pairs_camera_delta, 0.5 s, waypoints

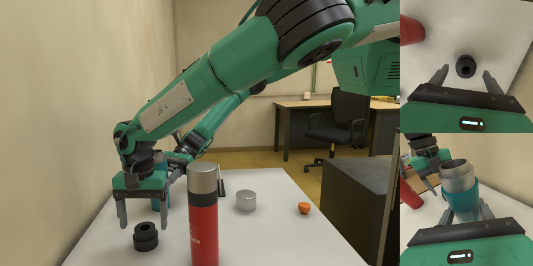R -125 145 729, -50 53 -68, -84 -9 54, 57. L -130 209 577, 3 97 23, -100 1 8, 85. Camera 388, -4 -97 -23

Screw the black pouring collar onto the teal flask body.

R: position x=+0 y=+1 z=+0 grip=-17 | L: position x=+2 y=+41 z=+10 rotation rx=+0.0 ry=+0.1 rz=-0.2 grip=-40
